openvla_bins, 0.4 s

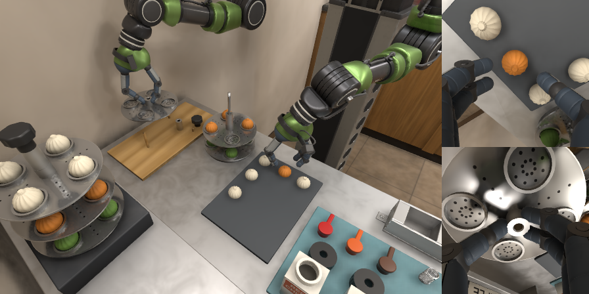R -211 -139 731, 16 78 61, 94 -31 14, 12, tips 0 -15 144, 12 15 146, -12 14 146. L 178 37 690, 3 72 70, -99 11 -7, 47, tips 0 32 146, 12 -32 147, -12 -31 147. Base. Camera 575, -3 -72 -70

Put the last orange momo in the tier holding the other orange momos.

128 128 128 128 128 128 0 128 128 128 128 128 128 128 128 128 128 143 142 128 128 128 52 128 119 128 128 137 128 128 137 128 128 128 128
